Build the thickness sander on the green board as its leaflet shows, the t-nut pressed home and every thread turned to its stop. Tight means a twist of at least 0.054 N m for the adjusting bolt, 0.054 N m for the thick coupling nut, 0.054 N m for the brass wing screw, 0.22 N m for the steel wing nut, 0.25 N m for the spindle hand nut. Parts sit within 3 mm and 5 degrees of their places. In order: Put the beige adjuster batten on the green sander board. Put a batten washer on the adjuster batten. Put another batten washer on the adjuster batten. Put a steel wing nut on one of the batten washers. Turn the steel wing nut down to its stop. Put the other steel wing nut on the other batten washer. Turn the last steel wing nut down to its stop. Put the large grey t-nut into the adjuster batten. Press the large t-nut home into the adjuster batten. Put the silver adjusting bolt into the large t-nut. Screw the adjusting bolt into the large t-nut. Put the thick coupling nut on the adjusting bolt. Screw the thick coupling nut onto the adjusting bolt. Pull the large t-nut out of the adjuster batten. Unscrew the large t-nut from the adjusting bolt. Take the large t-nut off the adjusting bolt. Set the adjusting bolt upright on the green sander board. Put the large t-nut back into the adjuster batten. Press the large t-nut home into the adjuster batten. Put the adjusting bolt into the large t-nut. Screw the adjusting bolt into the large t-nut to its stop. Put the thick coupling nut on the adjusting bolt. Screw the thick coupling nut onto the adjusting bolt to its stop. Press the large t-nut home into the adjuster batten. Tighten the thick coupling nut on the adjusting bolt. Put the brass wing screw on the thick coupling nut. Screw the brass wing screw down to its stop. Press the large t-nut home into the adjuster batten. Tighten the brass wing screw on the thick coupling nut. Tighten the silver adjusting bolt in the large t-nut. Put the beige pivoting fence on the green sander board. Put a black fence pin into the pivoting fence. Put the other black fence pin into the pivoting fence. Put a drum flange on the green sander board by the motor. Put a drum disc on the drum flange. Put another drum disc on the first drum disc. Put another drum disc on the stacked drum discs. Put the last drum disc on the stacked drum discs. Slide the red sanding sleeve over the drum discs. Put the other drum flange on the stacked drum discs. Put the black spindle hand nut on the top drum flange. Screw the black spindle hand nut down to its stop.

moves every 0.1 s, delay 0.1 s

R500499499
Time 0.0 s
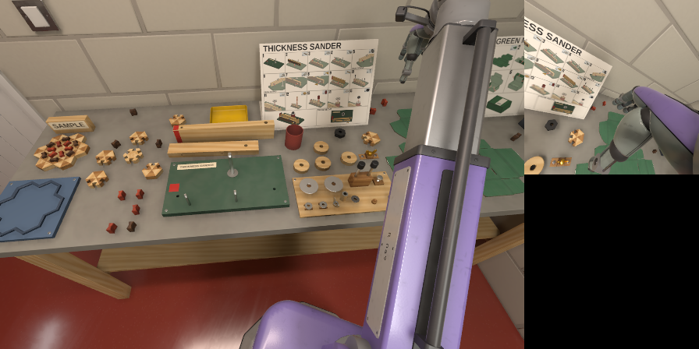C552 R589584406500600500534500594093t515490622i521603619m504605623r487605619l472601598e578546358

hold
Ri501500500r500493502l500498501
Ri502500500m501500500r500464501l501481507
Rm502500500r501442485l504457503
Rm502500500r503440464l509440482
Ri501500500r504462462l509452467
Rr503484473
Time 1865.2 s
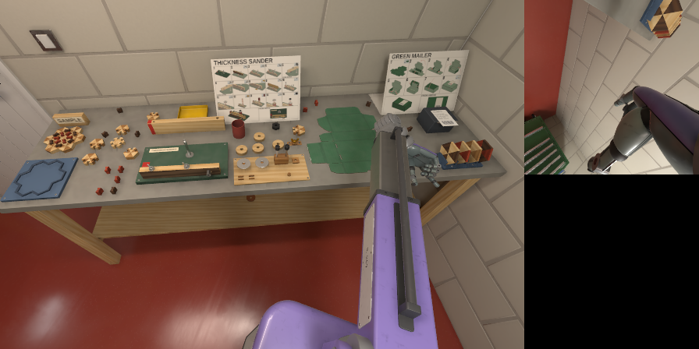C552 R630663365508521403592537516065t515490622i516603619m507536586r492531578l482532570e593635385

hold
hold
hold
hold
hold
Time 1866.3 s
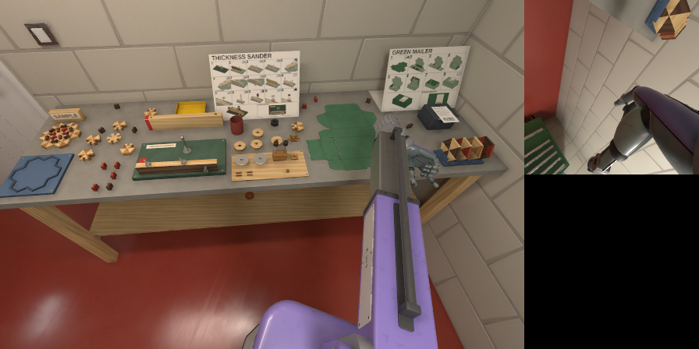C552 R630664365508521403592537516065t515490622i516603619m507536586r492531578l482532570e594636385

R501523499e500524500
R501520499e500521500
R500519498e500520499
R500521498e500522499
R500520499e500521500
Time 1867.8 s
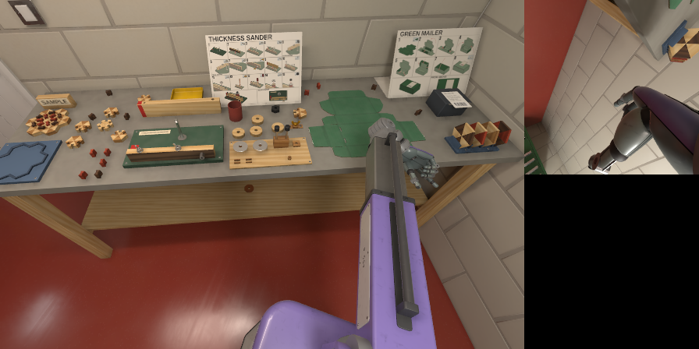C552 R628661362527514405586541531060t515493622i516601619m507536586r492531578l482532570e587635379

R457485477489470504500t500511500
R449486480489472504500t500511500i500494502
R443488484490474504500t500511500i500494501
R440489488490475504500t500509500i500492501
R439491494491477504500t500507500i500490501
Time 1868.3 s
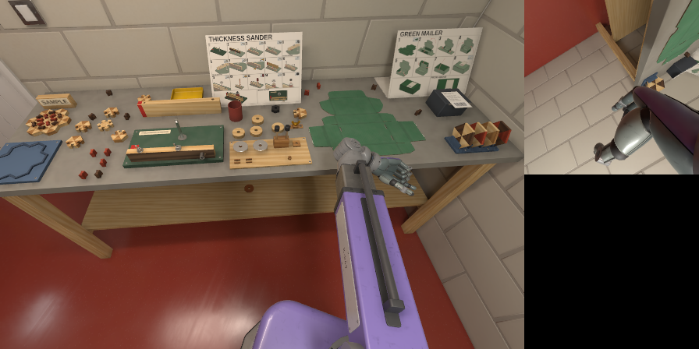C552 R606653353571502429558555560038t515510622i515589622m507536586r492531578l482532570e556631351

R439493500492479503500t500505500i500491501
R440495509493482503500t500504500i500490501
R441496514493483503500t500504500i500490500
R441497516494484503500t500505500
R441497513494485503500t500506500
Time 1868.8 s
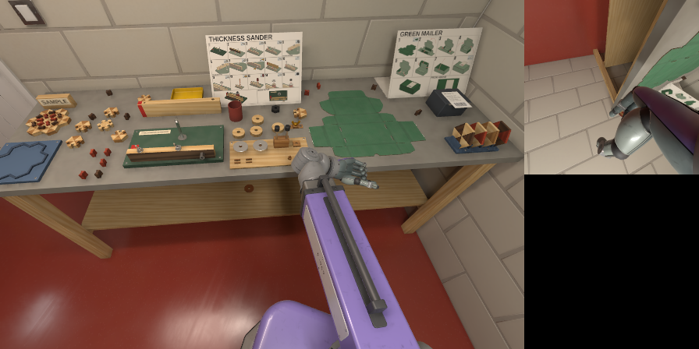C552 R576650357591498459532566568022t515518622i515574623m507536586r492531578l482532570e529628337

R440497510494485503500t500507500i500497500
R440497507494485503500t500497500i500496500
R440497504494484503500t500501499i500493499m500499497r500499496l500500498
R439498501494484503500t500503500i500499500m500500501r500500499l500501501
R439498498494484503500t500505500
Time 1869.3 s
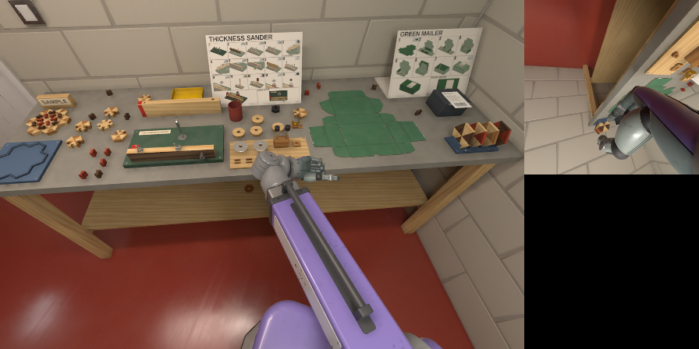C552 R546649362599499486510575566014t515521622i515566623m507536585r492531577l482532569e506625332

R438498497494483503500r500500501
R439498495493482503500l500500501
R440499494493482503500
R440500498493482503500
R441502504493483503500
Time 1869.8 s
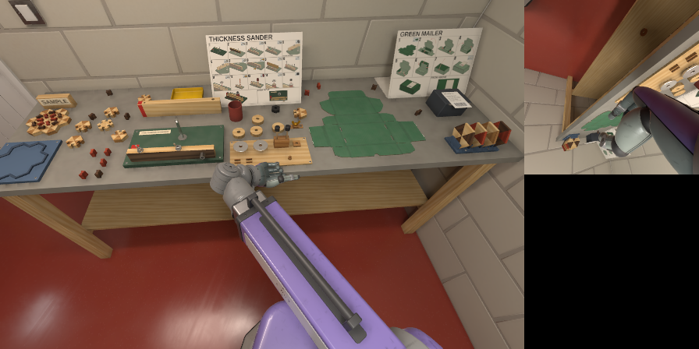C552 R515649361598504517487582556012t515525622i515569623m507536587r492531578l482532570e486621321

R441503510493483503500
R443504513493484503500
R443504516493484504500
R443505518494484504500
R444506519494483503500
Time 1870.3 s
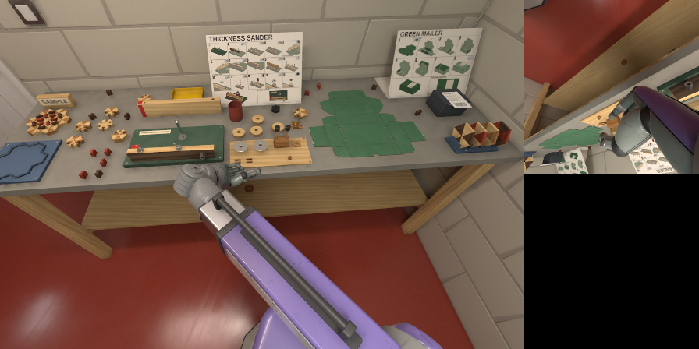C552 R485651368589512544469586540012t515525622i515569623m507536587r492531578l482532570e468619319

R445507521493482503500
R446508523493482503500
R447509525493482504500
R450511527493482504500
R452513530493481504500
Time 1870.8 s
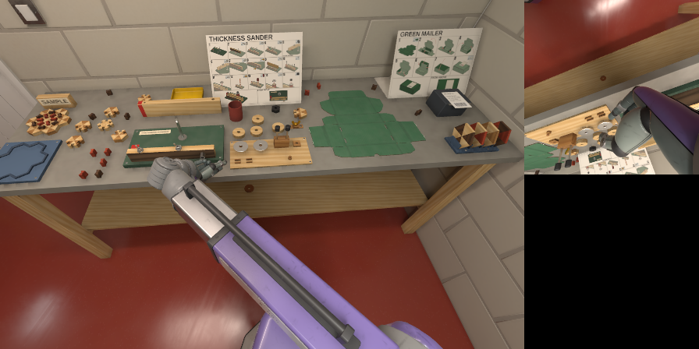C552 R457656380571522567456588518012t515525622i515569623m507536587r492531578l482532570e452618326

R457516534493481504500
R463519536493482504500
R475521533495488503500
R486520527
R495513516
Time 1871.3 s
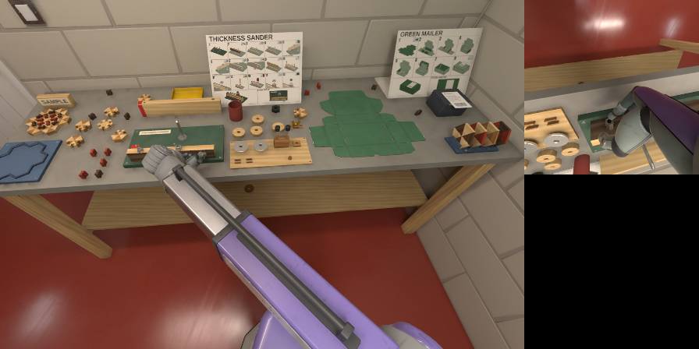C552 R439665396551532580451587497012t515525622i515569623m507536587r492531578l482532570e443622339

hold
hold
hold
hold
hold
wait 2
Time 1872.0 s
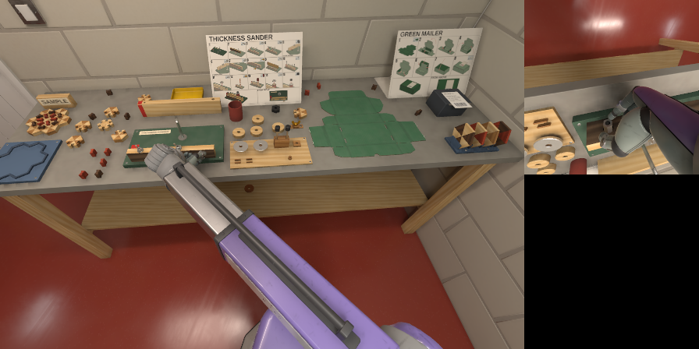C552 R438668399550532580450586496012t515525622i515569623m507536587r492531578l482532570e442624343

hold
R502499500
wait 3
R500502502500500496500
R499504505500500493500
R499505506501500492500i500501500
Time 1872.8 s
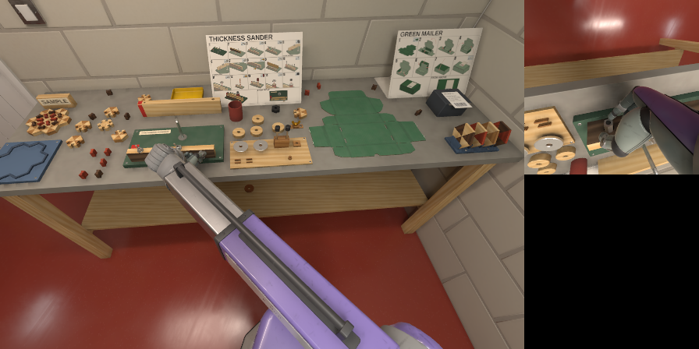C552 R438668399551532580451587496012t515525622i515569623m507536587r492531578l482532570e442625344

R500504505501500494500
R500502502500500500500
R501499501499500505500
R501498500499500506500i499502500
R501499500500500503500i499502500
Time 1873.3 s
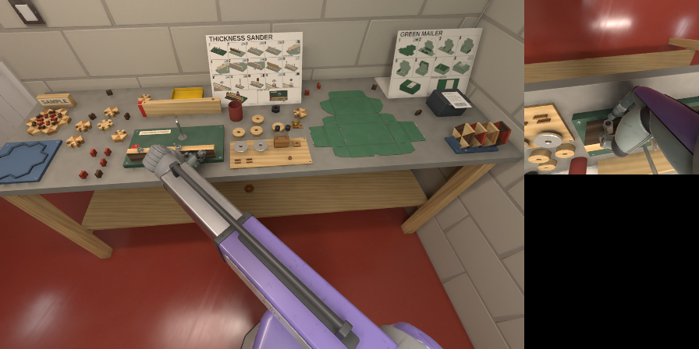C552 R438670401552529580456590496011t515525622i516568623m507536587r492531578l482532570e439627346

Ri499502500
hold
R501499499
Ri500503500
hold
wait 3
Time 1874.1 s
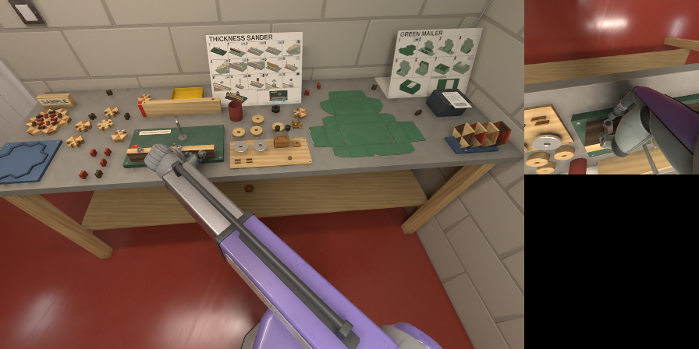C552 R438670401551530580453588496012t515526622i515569623m507536587r492531578l482532570e440627346

hold
R501500500
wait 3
R502499500499500511500
R503498500498500521500
R504497500498500527500
R503497500498500526500
R502497500499500518500
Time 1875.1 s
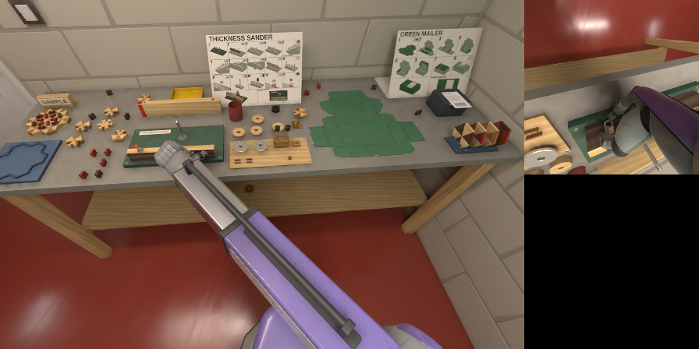C552 R438670401543542580435576495012t515526622i515569623m507536587r492531578l482532570e449624346

hold
R500499499500499502500i500499500
R501499499
hold
hold
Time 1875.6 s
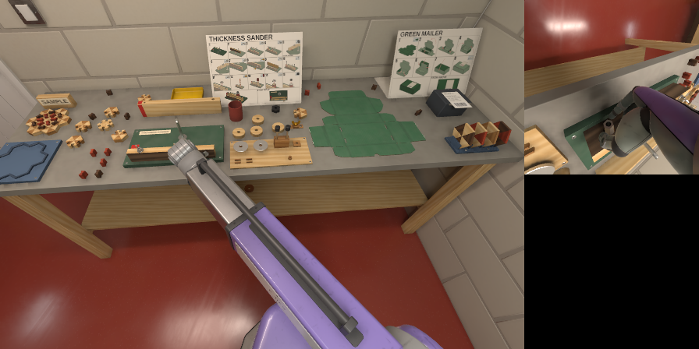C552 R438670401536550579424564494012t515526622i515570623m507536587r492531578l482532570e456623346

hold
hold
hold
R500498500
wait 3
R502499499499500511500
R503498499498500521500
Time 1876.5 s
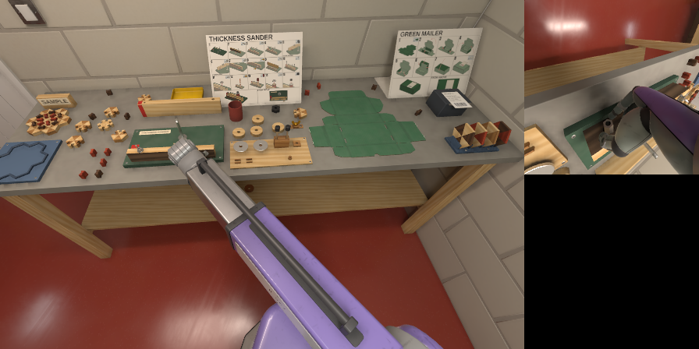C552 R438669401536550579424564494012t515526622i515570623m507536587r492531578l482532570e456623346

R505497500498500527500
R504498500499500526500
R504498500499500517500
hold
R501499500500500502500
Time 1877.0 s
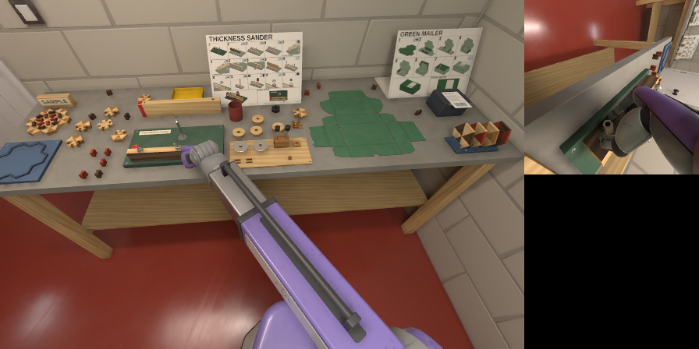C552 R438669401515561578406533493012t515526622i515570623m507536587r492531578l482532570e470625345

hold
hold
hold
R501499499499499511500
R503499499498499521500
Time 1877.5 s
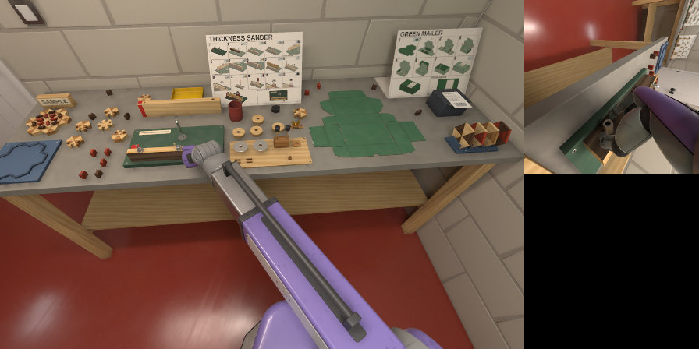C552 R438669401514561578405530493012t515526622i515570623m507536587r492531578l482532570e471625345

R505499500498500527500
R505499500498500526500
R504499501499500518500
hold
hold
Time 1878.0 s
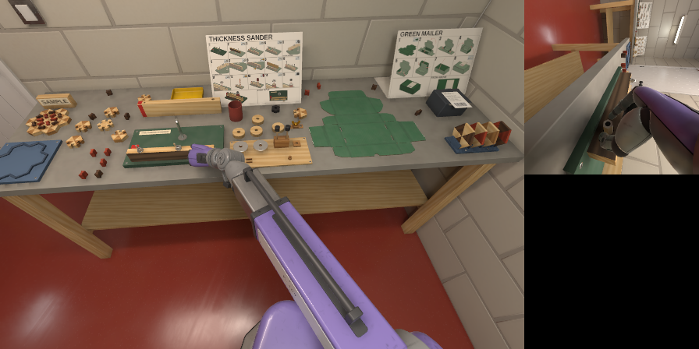C552 R439669401490564576401493492012t515526622i515570623m507536587r492531578l482532570e484632346

hold
hold
R501500499500500510500
R503500499499500521500
R505500500498500527500
R505500500498500526500
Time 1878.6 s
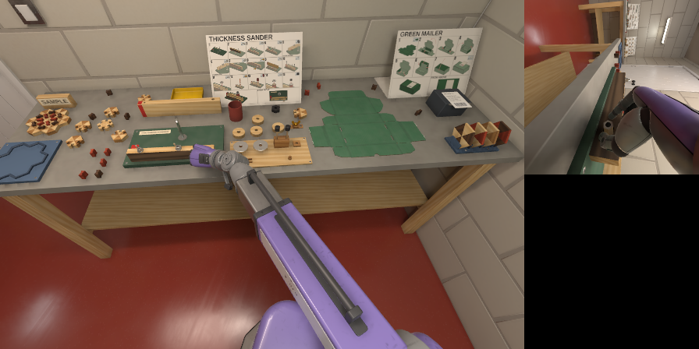C552 R438670401481563575402480492012t515526622i515570623m507536587r492531578l482532570e487636346

R503500500499500518500
R502499501
hold
hold
hold
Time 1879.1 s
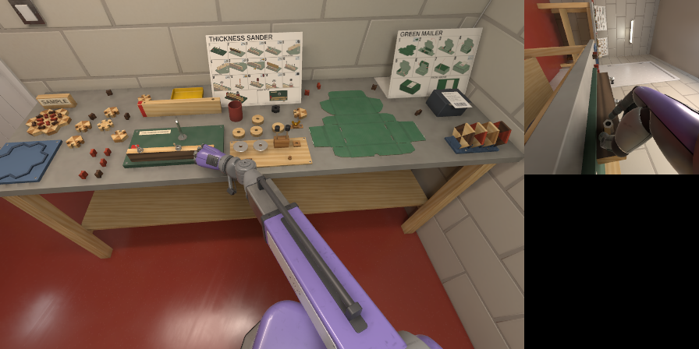C552 R439670401466558574410456493012t515526622i515570623m507536587r492531578l482532570e493644346

R501500499499500511500
R502501499498499521500
R504501500498500527500
R504501500499500526500
R503501500499500518500
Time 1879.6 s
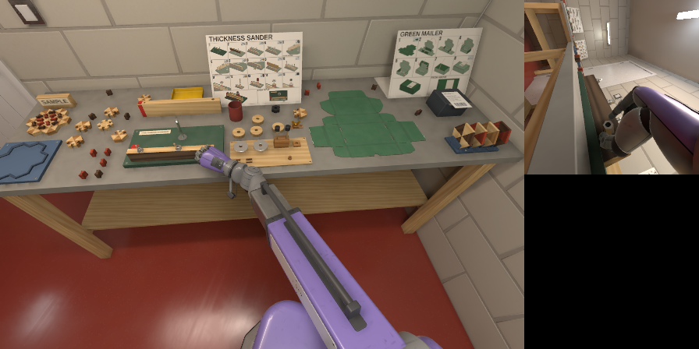C552 R439670401451548573425434494012t515526622i515570623m507536587r492531578l482532570e495652347

R501500500500500508500
hold
hold
hold
R499499499501500483500t500495500i500503500
R497498499502500466500t500491500i500506500
